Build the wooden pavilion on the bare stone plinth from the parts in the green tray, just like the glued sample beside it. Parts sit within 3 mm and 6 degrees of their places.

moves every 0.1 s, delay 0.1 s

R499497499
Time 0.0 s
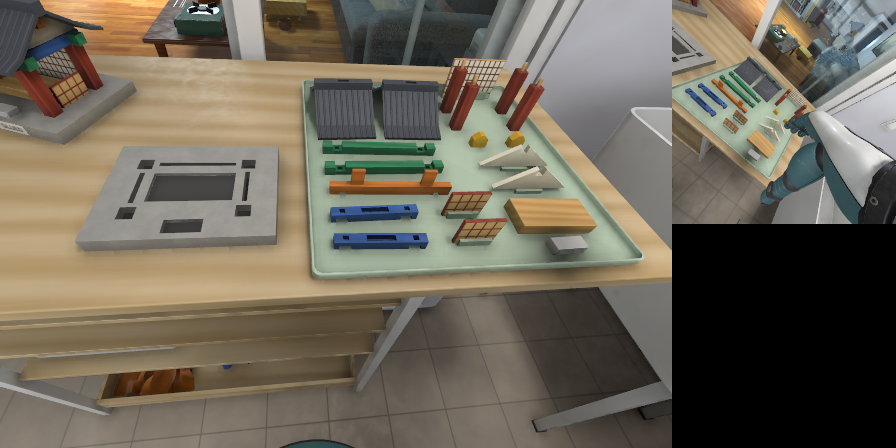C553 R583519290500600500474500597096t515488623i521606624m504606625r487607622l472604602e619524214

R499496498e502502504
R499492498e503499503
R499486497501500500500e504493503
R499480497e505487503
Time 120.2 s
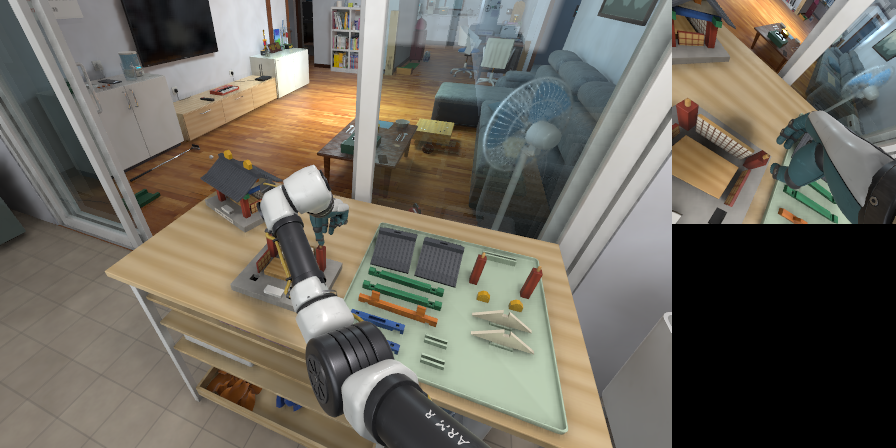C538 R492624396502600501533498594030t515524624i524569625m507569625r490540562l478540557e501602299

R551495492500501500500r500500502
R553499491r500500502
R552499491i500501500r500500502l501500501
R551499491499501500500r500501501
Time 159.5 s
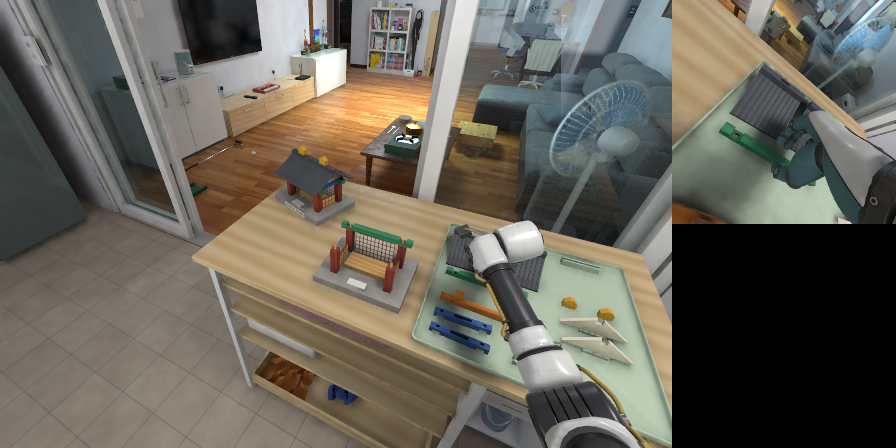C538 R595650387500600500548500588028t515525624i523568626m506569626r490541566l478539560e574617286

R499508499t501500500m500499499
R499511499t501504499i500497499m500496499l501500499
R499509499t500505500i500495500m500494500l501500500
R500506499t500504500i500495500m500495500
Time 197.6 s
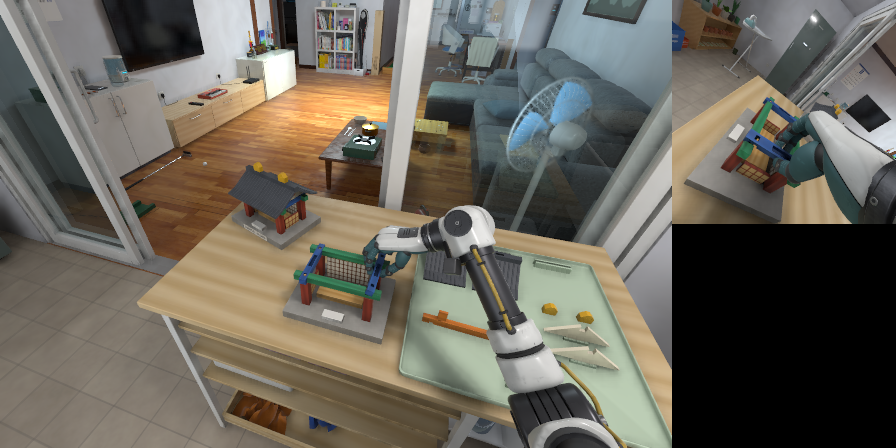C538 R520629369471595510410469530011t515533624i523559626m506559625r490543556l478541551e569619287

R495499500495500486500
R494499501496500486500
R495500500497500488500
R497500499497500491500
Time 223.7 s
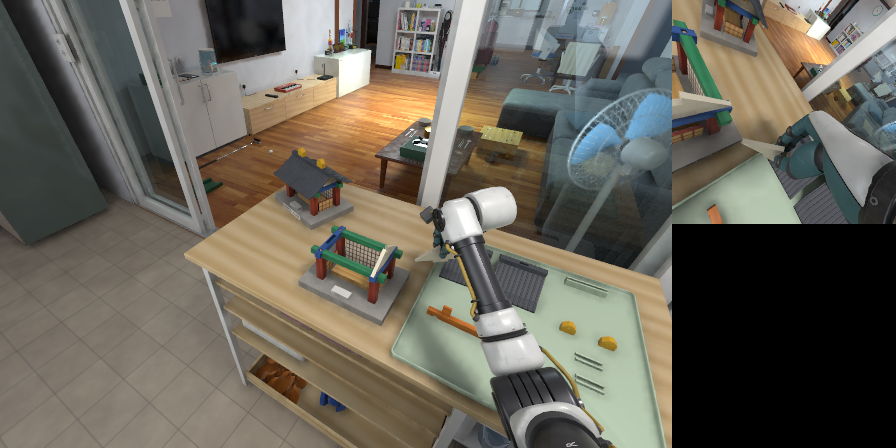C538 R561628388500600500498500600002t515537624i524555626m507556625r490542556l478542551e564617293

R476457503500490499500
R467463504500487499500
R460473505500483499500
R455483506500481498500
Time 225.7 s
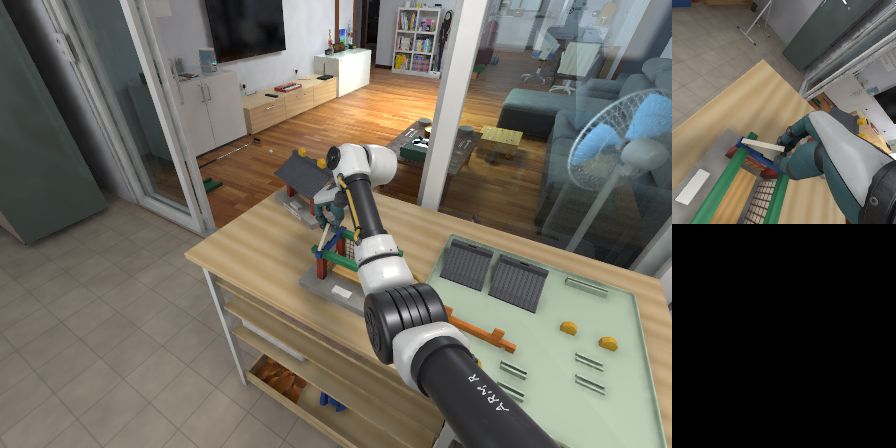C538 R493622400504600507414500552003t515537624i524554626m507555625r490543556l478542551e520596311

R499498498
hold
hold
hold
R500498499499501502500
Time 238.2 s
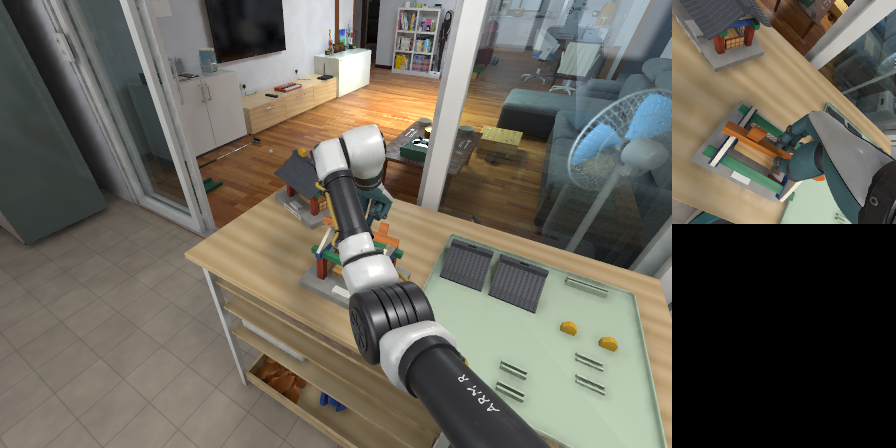C538 R511616391484595474549531581007t515535624i524556626m506558626r490542556l478542551e514594310

hold
hold
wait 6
R499498498502502499500
R498499497505505496500
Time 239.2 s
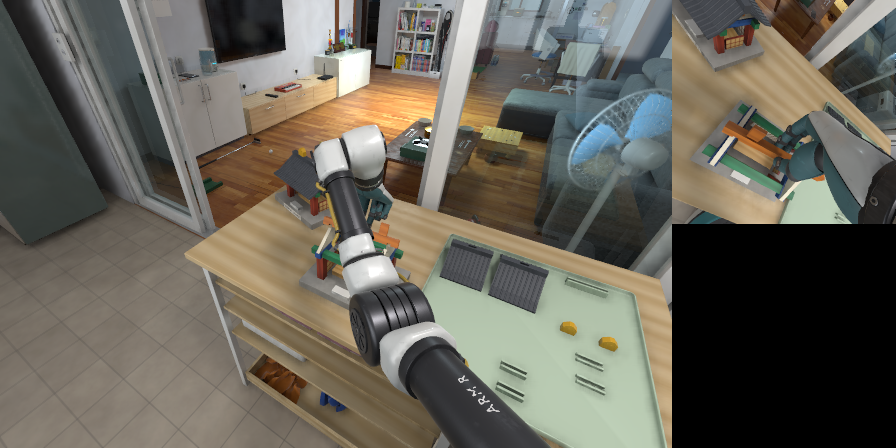C538 R511616391484595474549531581007t515535624i524556626m506558626r490542556l478542551e514594310

R498501497506506496500
R499502498t503515495i498490496m499492496r500501499
R499503499
R500504499
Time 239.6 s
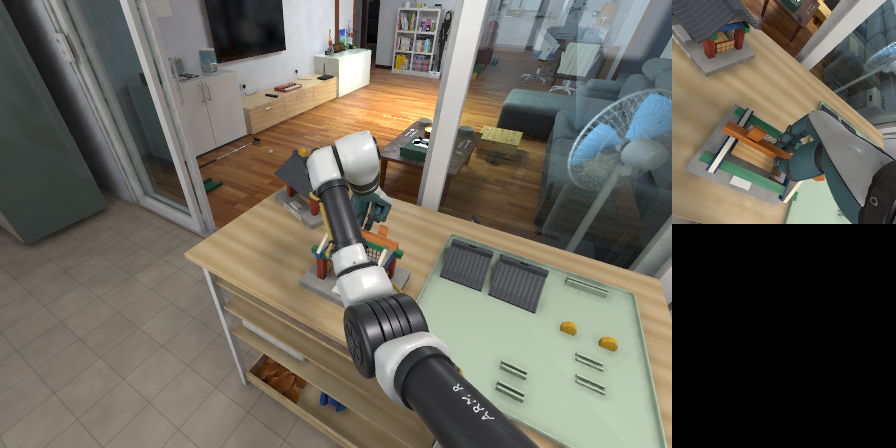C538 R511617391486597481556524580007t515535625i524556626m506557625r490542556l478542551e513598308

R500503499
R500500500
R500498500503500498500
R500498500507500496500
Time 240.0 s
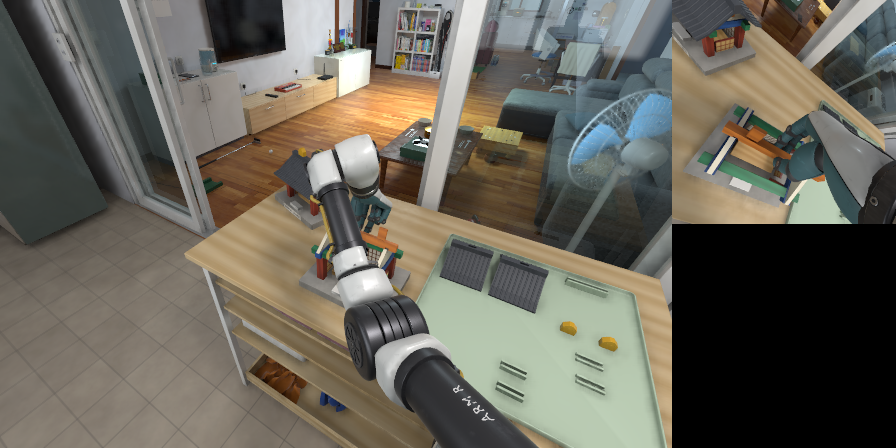C538 R511618391486597481556523580007t515534625i525556626m506557625r490543556l478542551e513598307

R498498498510500494500
R497499496512500492500
R497500495512500492500
R498501495510500494500
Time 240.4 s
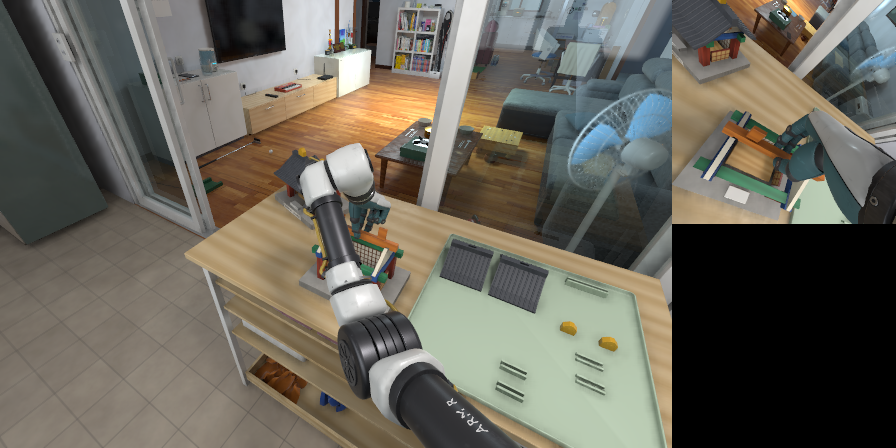C538 R511618391495600494557508582007t515534625i525556626m506557625r490543556l478542551e510604303

R498501496508500495500
R498503496505500496500
R498503496503500498500
R498501497502500499500
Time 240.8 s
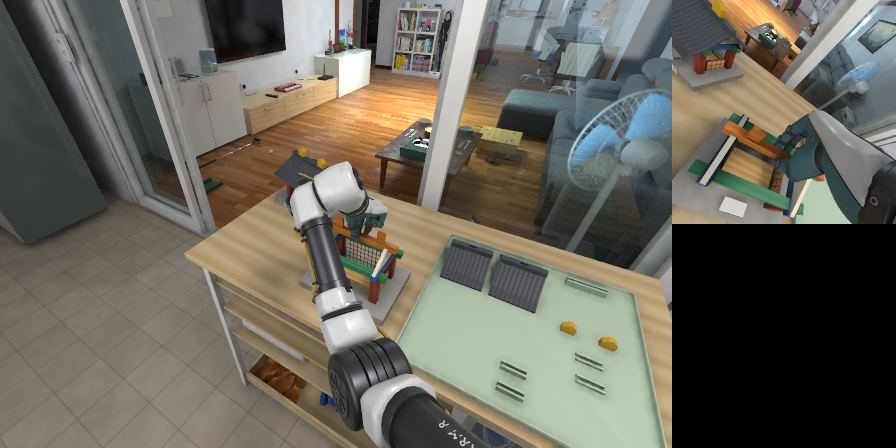C538 R511620390502600506557494582007t515534625i525556626m506557625r490543556l478542551e507610297

R499499498
hold
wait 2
Rt501508498i499495498m500496498
Rt500501500i500499500m500499500
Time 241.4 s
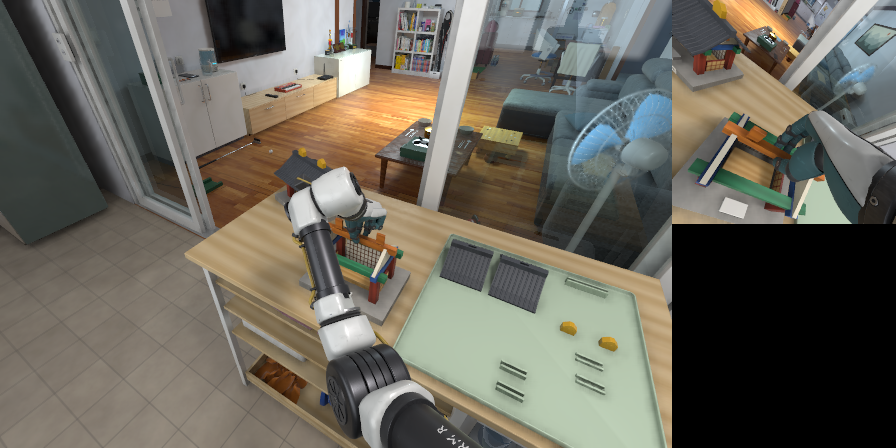C538 R511621390503600507557492582007t515534625i525556626m506557625r490543556l478542551e507611296

R499497499t500498500i500502500m500502500
Rt500496500i500504500m500504500
R499493499t500492499i501513500m500509499r500499502l500499501
R498488498i499510499m500508500r500498506l501497503
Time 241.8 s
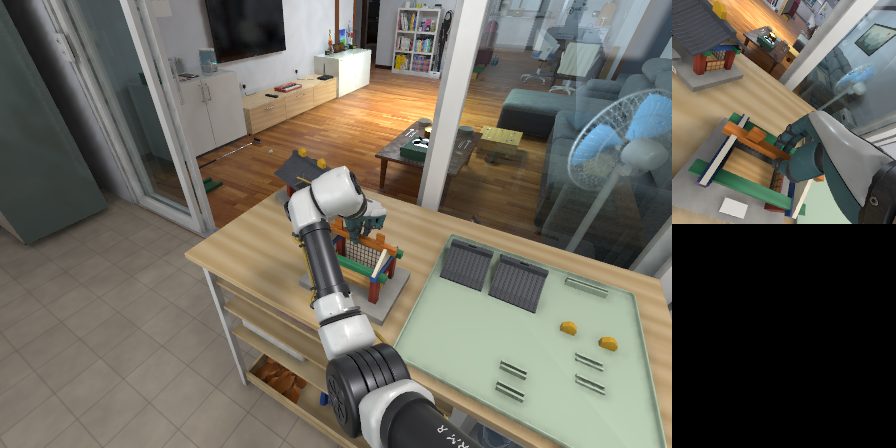C538 R511620390503600507557492582011t515532625i525558626m506559625r490543556l478542551e507611296

R490487495497497501500t500497499i499506499m500505500r500499504l501498505
R482489493494495502500t500501500r500497504
R480493497495496502500i500499500r500499505l500500502
R484497501497498501500i500499500l500500503
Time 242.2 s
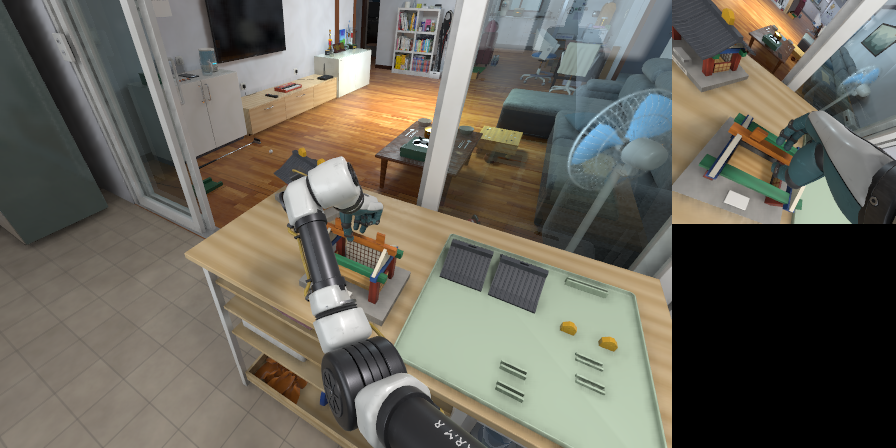C538 R507616389501600503554497584025t515526624i524567625m506566625r490541560l479539555e505608298

R489499502
R493499502r500500502l500500503
R495498501r500500501
R495498501
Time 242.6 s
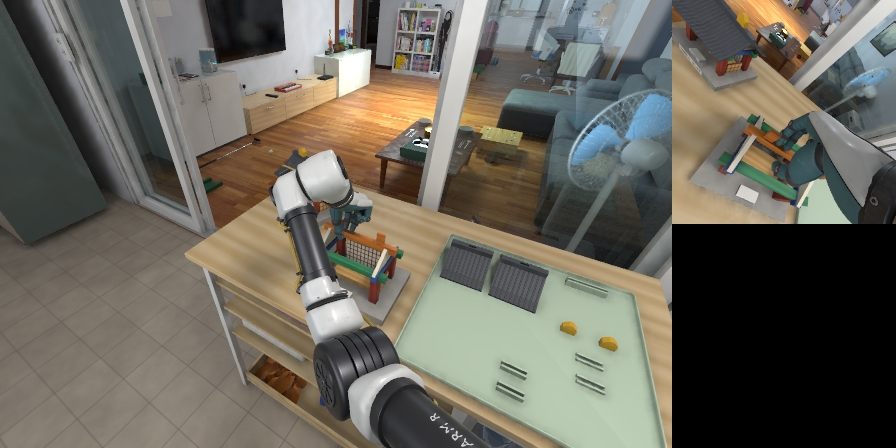C538 R502616390501600500553500585023t515528624i524566625m506566625r490540565l478539558e503604299

R495498502l501500501
R495498501
hold
hold
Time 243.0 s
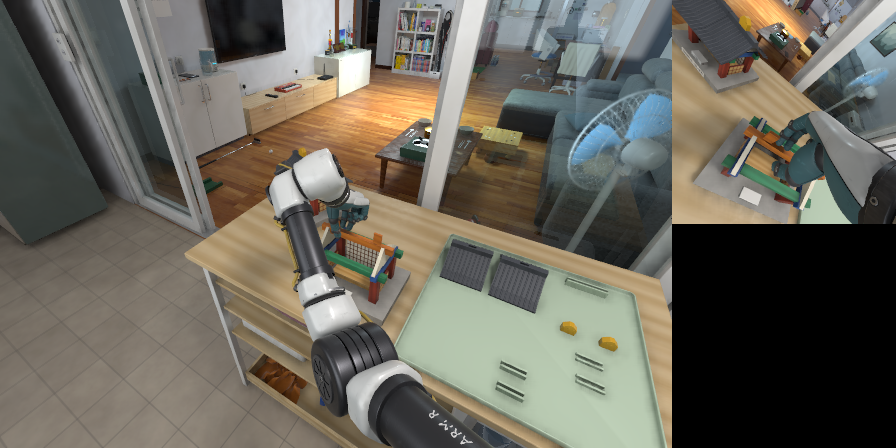C538 R500616391501600500553499585023t515528624i524566625m506566625r490540566l479539559e502603299

R501498498
R504498496
R506497495
R506495494
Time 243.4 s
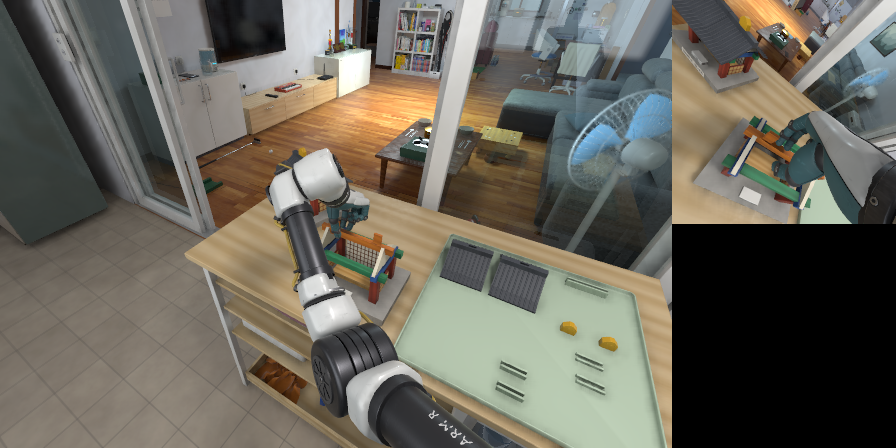C538 R501616390500600500553499585023t515528624i524566625m506566625r490540566l479539559e502604299

R505492495
R504490496
R502492497
hold
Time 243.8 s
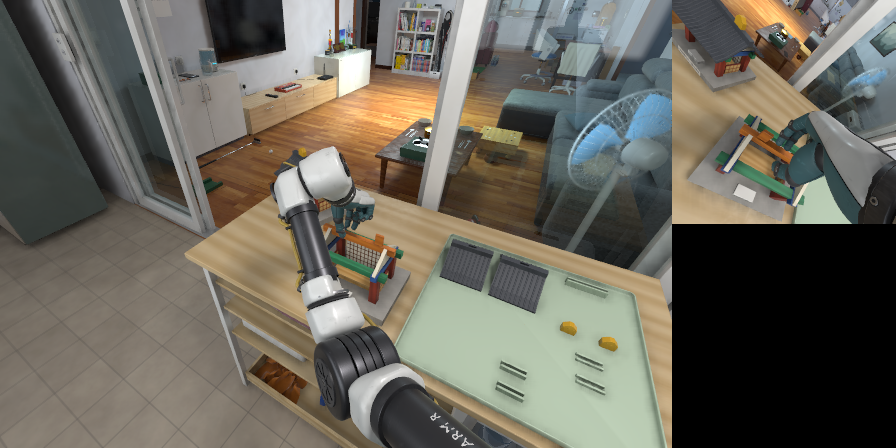C538 R503613389500600500553499585023t515528624i524566625m506566625r490540566l479539559e503604299

hold
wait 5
R499491499
R500484499
R507474500
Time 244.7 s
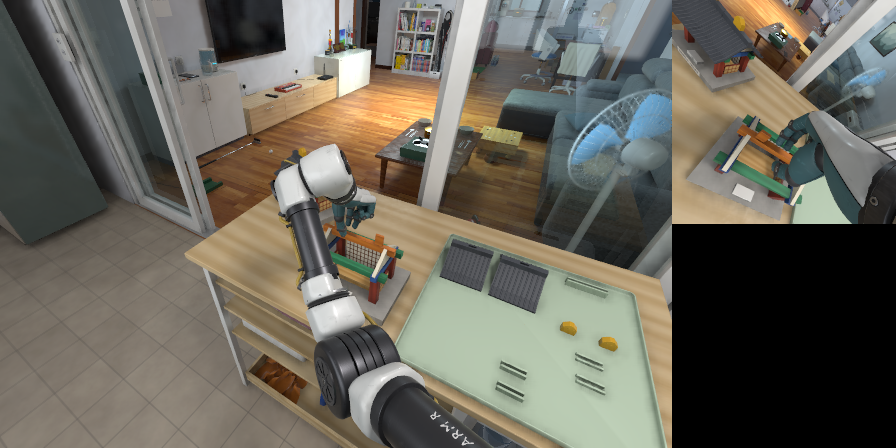C538 R503612389500600500553499585023t515528624i524566625m506566625r490540566l479539559e503604299

R517470502
R532481506
R543501508500499500500t500499500i500501500
R550513509
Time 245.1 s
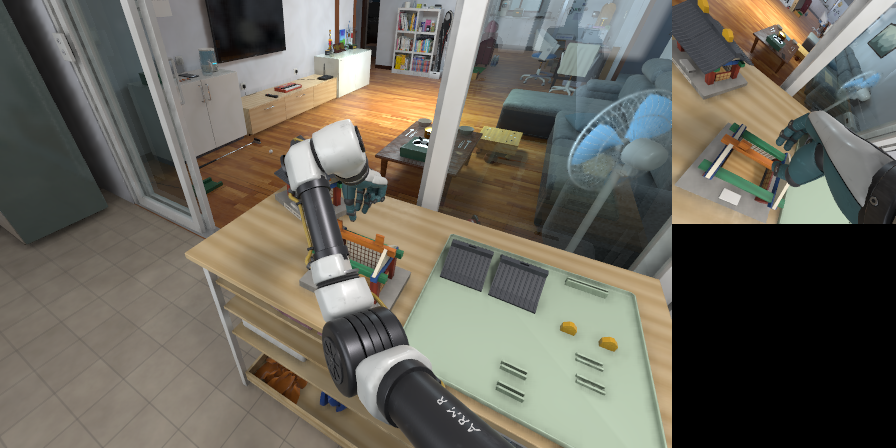C538 R513603391500600500553499585023t515528624i524566625m506566625r490540566l479539559e511601305

R551515510m500501500
R550517510500499500500
R548517509t500499500i500501500
R549517509
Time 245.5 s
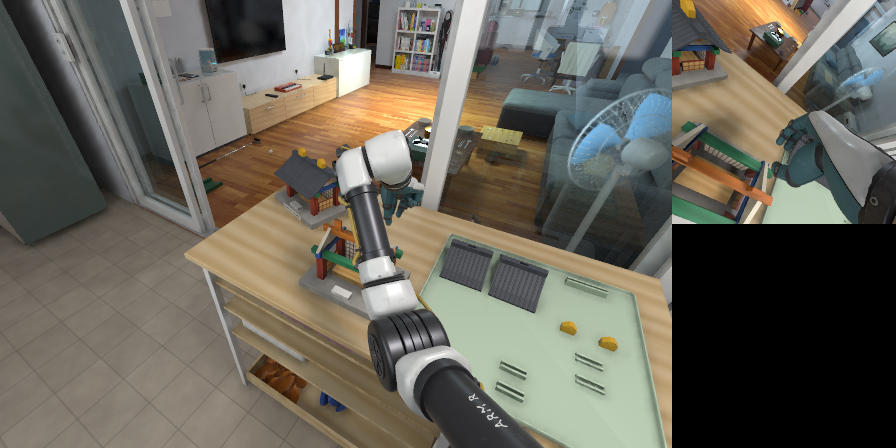C538 R532610395500600500551500586025t515527624i524567625m506567625r490540566l479539559e523605307

R550517509m500501500
R550517509
R550517509501499500500
R549516509
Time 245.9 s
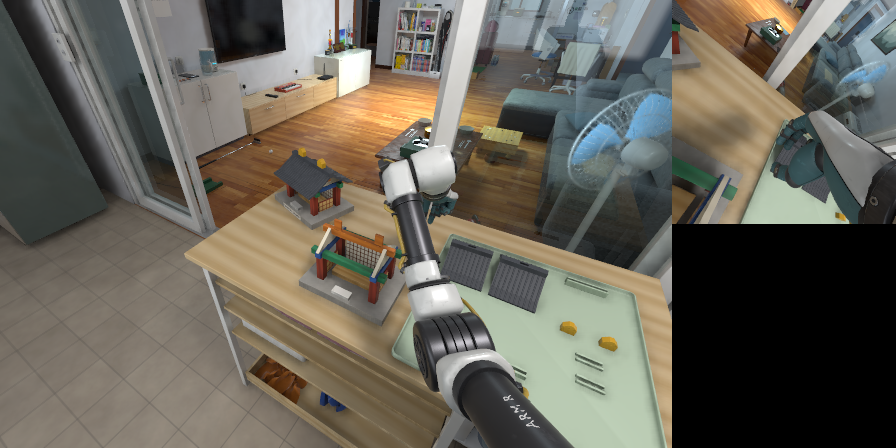C538 R556619400500600500551500586026t515526624i524568625m506568625r490540566l479539559e543606307

R549517509t500499500i500501500
R549517510500500500500
R547517509500499500500m500501500
R542519508
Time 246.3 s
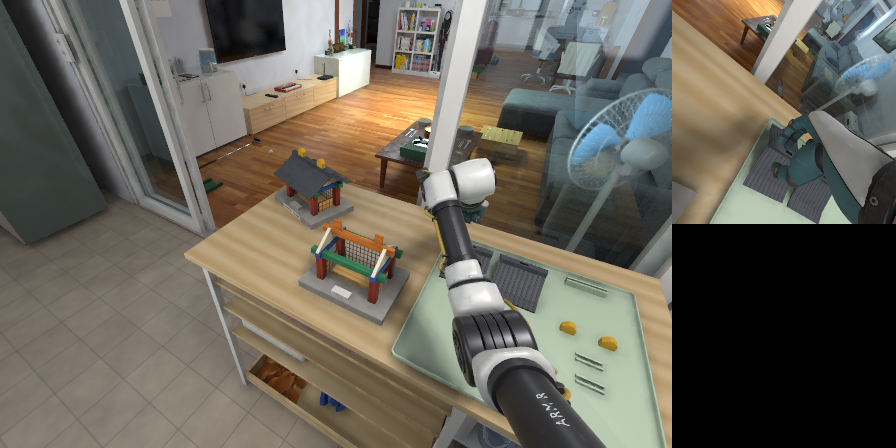C538 R578627405499600500550501587028t514525624i524568625m506568625r490540566l479539559e555602308

R534521506
R519520503
R506514500
R499507498
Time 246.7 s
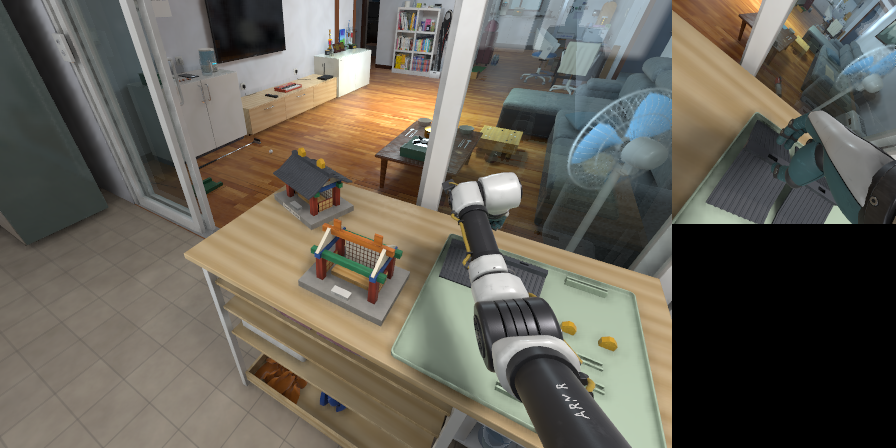C538 R590637407499600500550501587028t514525624i524569625m506569625r490540566l479539559e557599308

R498501498
hold
hold
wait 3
R499502498t501503500i500499500m500499500
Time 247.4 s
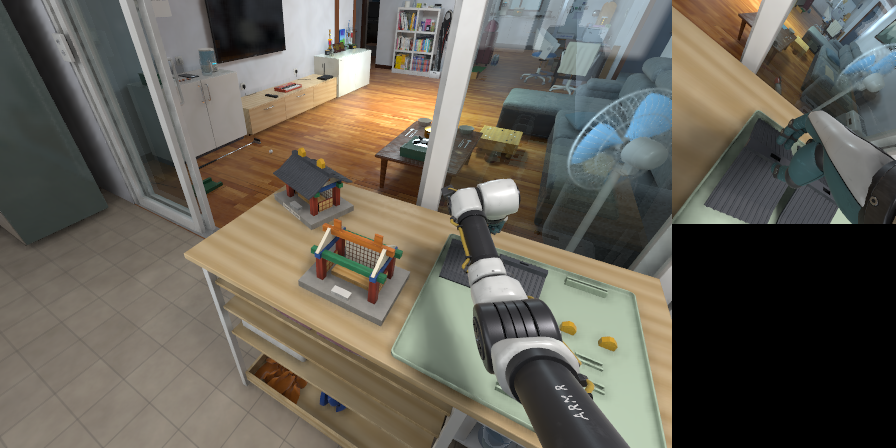C538 R590638407500600500550500587028t514525624i524569625m506569625r490540566l479539559e558599308

R500507498t501508498i499497499m500497499r500501498l500500498
R500510498t501503500i499499500m500499500r500501500l500499500
R499509498t501508498i499496499m500496499r500501498l500500498
R499505498t500501501i500498501m500496501r500500501l500500501
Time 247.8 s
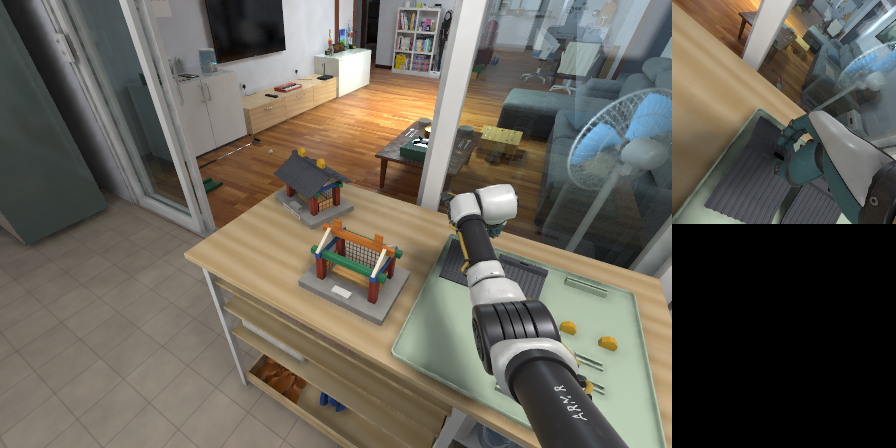C538 R590643407500600500550500587021t515530624i523567625m506567625r490541565l479539559e557600308

R499501498t500502501i501497501
R499499498i501498501m500496501
Rt499503500i500495500m500495500r500500501
Rt499505500i500494500m500494500
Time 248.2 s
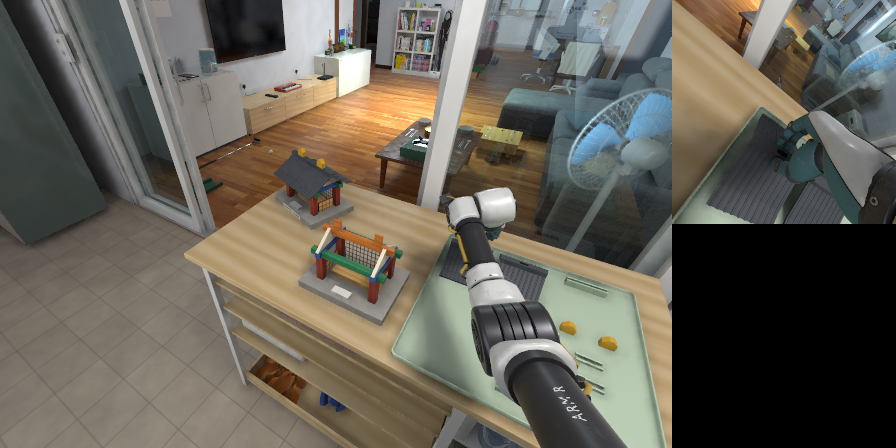C538 R590643407500600500550500587015t515532625i524563626m506562626r490540566l479539559e557600308

Rt500503500i500494500m500499500
Rt500503499i500498499m500498499
Rt501512496i499496498m500494497r500500498l500500499
R500497498t502519493i498492497m500490496r500500497l501500497
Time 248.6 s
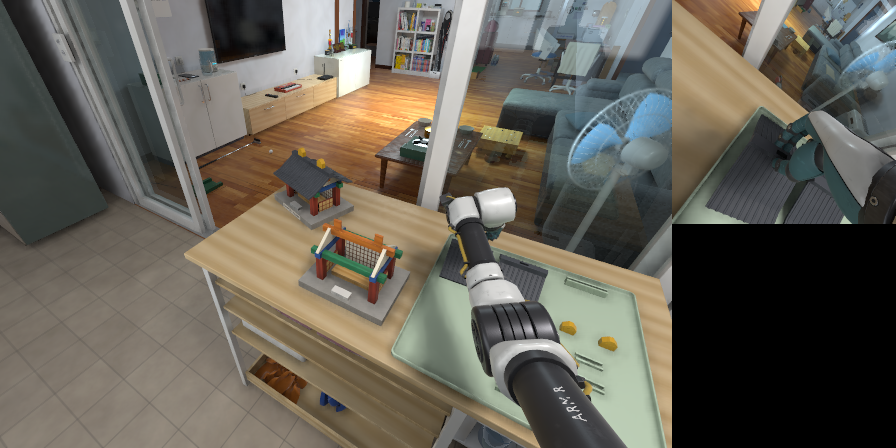C538 R590643407500600500550500587013t515532625i524560626m506561626r490540566l479539559e557600308

R500491498t502521492i498491496m499490495
R499483498i498490496m499489495r500500497
R497471498r500500497l501500498
R496461498l500500498
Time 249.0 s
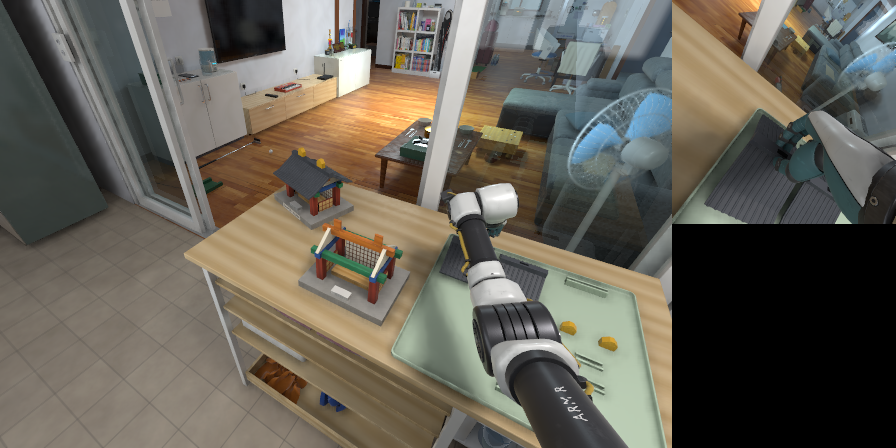C538 R590638407500600500550500587010t515534624i523560625m506560625r490540562l479539556e558600308

R493455498r500500497l500500498
R488454497l500500498
R481455496r500501497l500501498
R476456496
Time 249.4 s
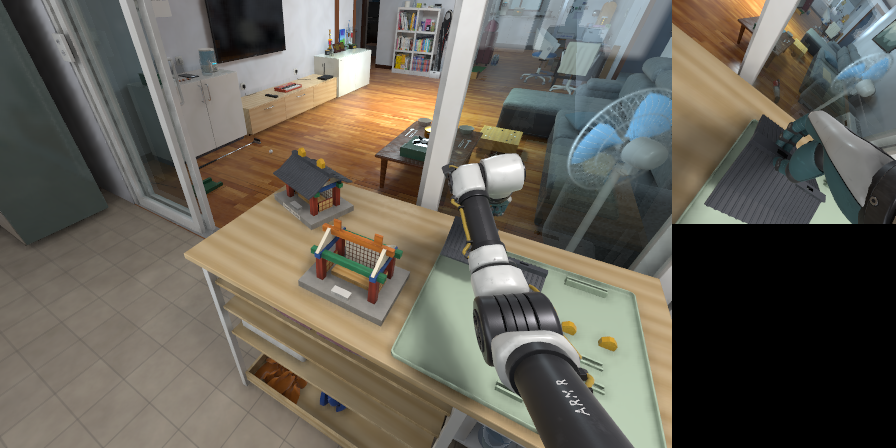C538 R586622407500600500550500587010t515534624i523560625m506560625r490540559l479539554e557597309

R470460495
R464463495r499501498l500501498
R458470494500501500500
R454473494
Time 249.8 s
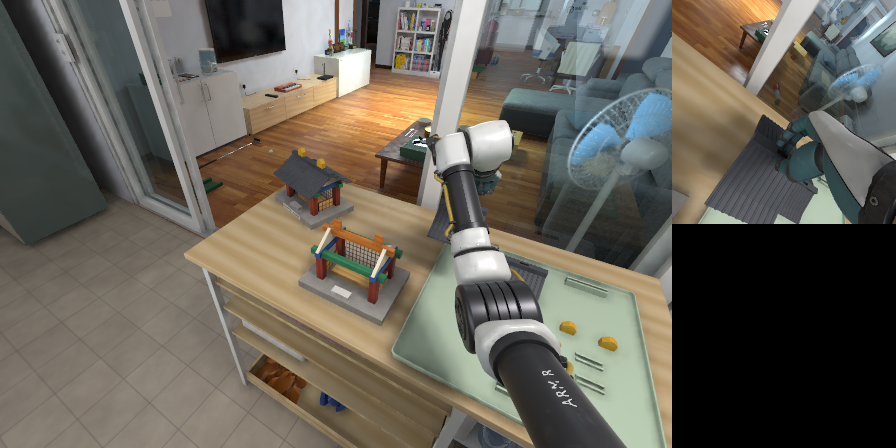C538 R570605405500600501550500587010t515534624i523560625m506560625r490542557l478541551e548594313

R452479494r500501499l500501499
R449481494
R448484493
R448483493500501500500
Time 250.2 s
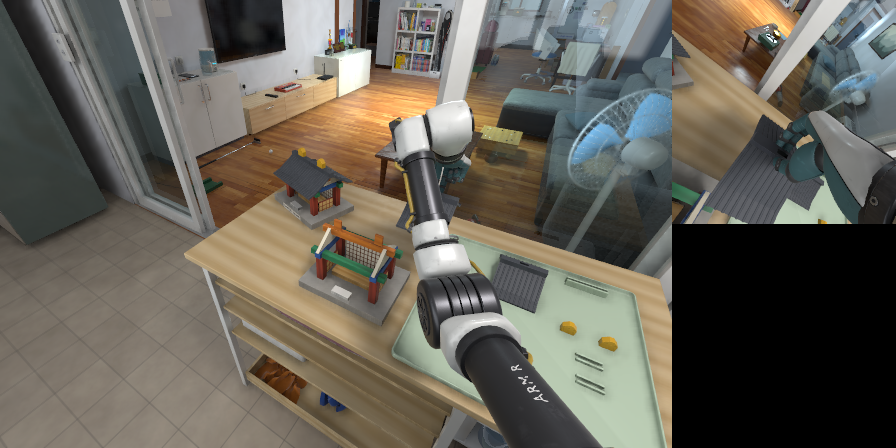C538 R552598403500600500551500586010t515534624i523560625m506560625r490542556l478542551e538593314

R448483493
R448484493
R448484493
R449485493
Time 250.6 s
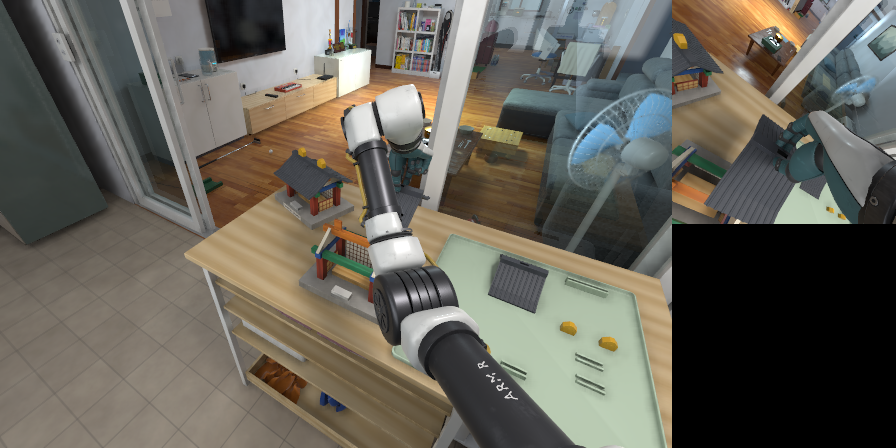C538 R530592401500600501551500586010t515535624i523560625m506560625r490542556l478542551e522590314

R449488493
R451494494500501500500
R457505494
R464514495
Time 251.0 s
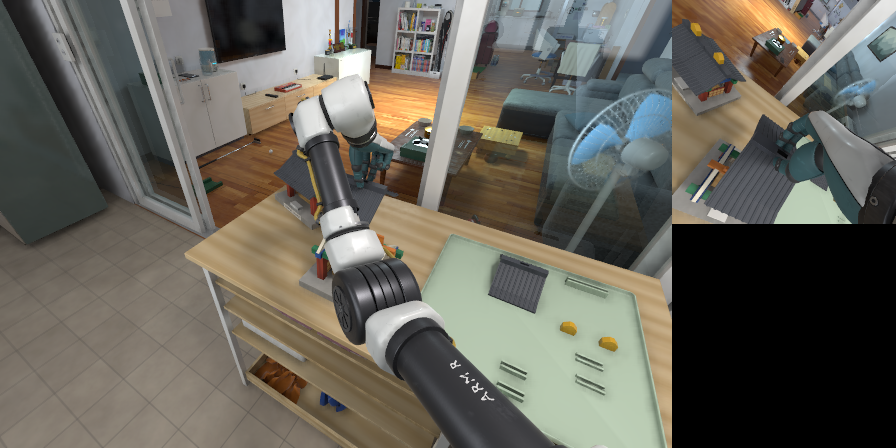C538 R507590398500600500552500585010t515535624i523560625m506560625r490542556l478542551e506584311

R474522496
R483526497
R490527497
R494525498
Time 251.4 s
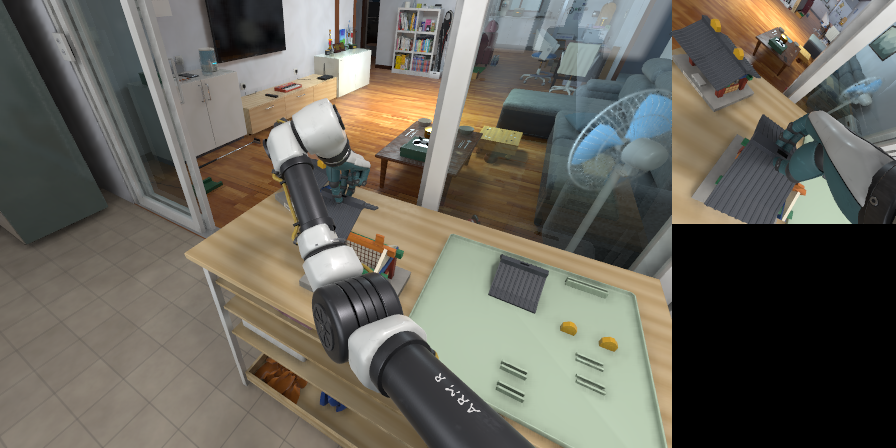C538 R500599398500600500552500585010t515535624i523560625m506560625r490542556l478542551e503588308

R497520498
R498514498
R499506498
hold
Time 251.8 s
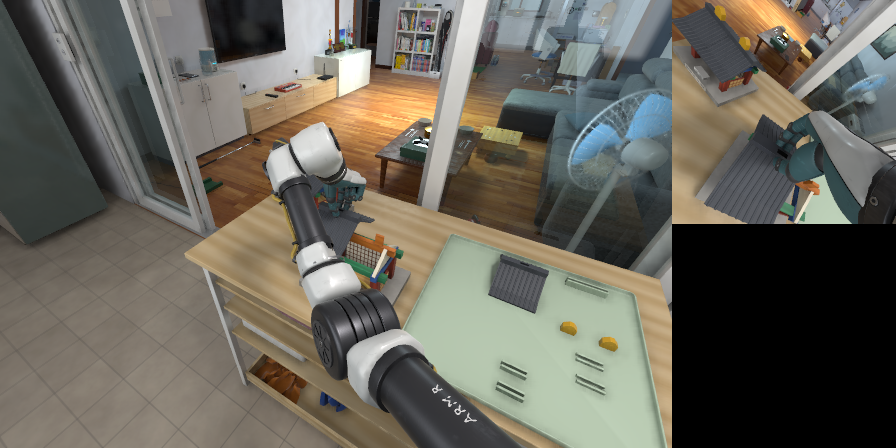C538 R498608397500600500552500585010t515535624i523560625m506560625r490542556l478542551e502593305

R500498499
hold
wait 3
R498498498
R498499498500499498500
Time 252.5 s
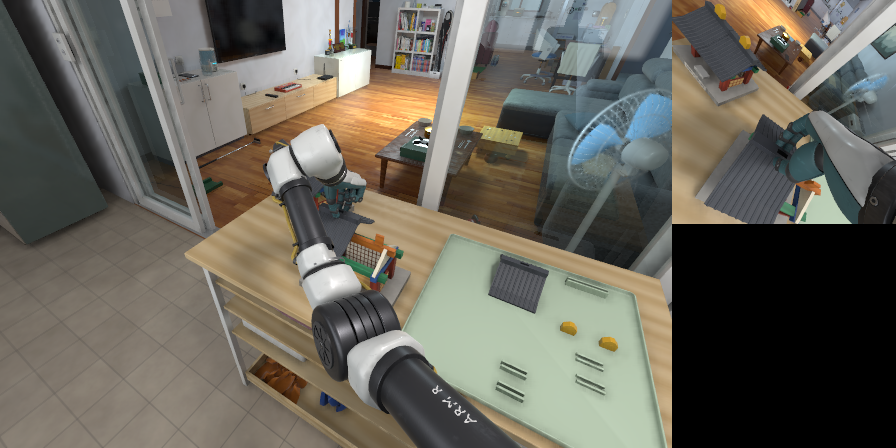C538 R499608398500600500552500585010t515535624i523560625m506560625r490542556l478542551e502593305

R498501498501498498500
R498503498
R499503498
R500503499
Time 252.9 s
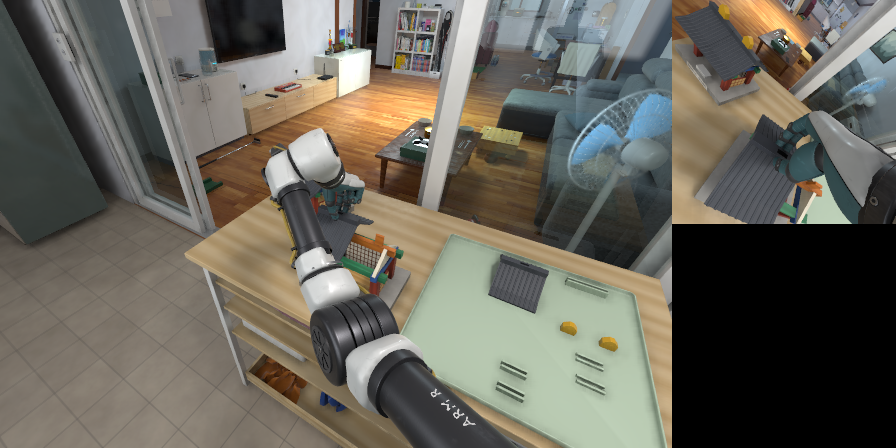C538 R498610397502600501551498586010t515535624i523560625m506560625r490542556l478542551e502595304

R500503499
R499504498
R499504498
R499503499
